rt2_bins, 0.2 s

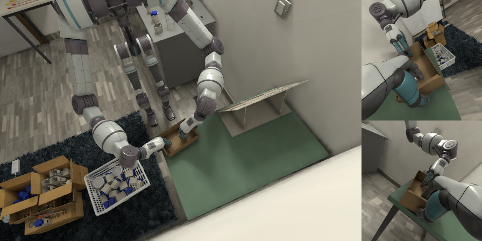R 685 -55 795, -4 24 -97, -18 95 24, 15, tips 22 43 152, 29 78 154, 6 80 154. L 645 131 786, -2 7 -100, -20 98 7, 55, tips 22 -20 153, 30 -95 154, 6 -96 155. Base. Camera 1081 0 1820, -45 9 -89, 36 93 -9

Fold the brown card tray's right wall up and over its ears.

0 128 128 129 137 129 128 255 129 129 127 129 127 128 128 128 128 128 128 128 128 128 128 136 128 128 128 127 127 129 128 128 128 128 128 128
